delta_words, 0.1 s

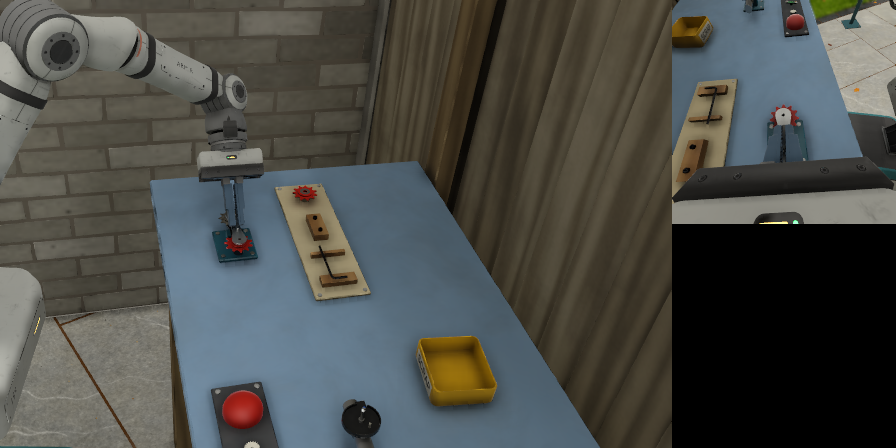R -88 846 1074, 19 71 -67, -96 0 -28, 4. Camera 910, 7 61 79, 99 -11 0

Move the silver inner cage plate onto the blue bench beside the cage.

R right 1 up 6 close 4
